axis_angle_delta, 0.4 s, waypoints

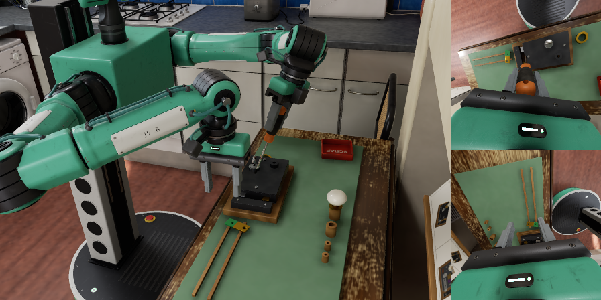R 518 -372 970, 1 1 -100, -100 -3 -1, 50. L 559 -116 992, -30 -17 -94, 33 90 -27, 31. Base. Camera 785 -1013 1469, -32 80 -51, 94 35 -5

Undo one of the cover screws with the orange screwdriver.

right position: 0.0 0.0 0.0; rotation: -0.93 -0.35 -0.06 0.2
left position: -3.9 -2.6 -0.6; rotation: 0.17 -0.59 -0.79 30.9; gripper: 0.0
base: 0.0 0.0 -0.1
